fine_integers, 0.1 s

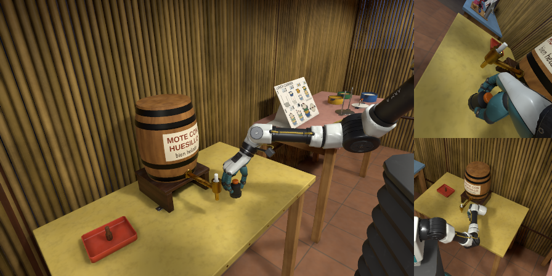R 456 -412 75, 0 0 -100, 85 52 0, 32, tips 14 21 124, 24 68 125, 7 69 125, -10 43 55, -22 41 51. Base. Camera 414 359 621, 17 -90 -40, -99 -16 -5
45632,-41178,7544,15330,27409,-22,3202,1408,2134,12411,2405,6766,12515,665,6907,12543,-977,4336,5533,-2177,4150,5092,0,0,0

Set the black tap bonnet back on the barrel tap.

45771,-41044,13122,13049,28576,-3,1650,1608,4387,11863,2295,5918,12308,609,5739,12126,-998,4282,5567,-2090,4061,5169,-6,-7,0
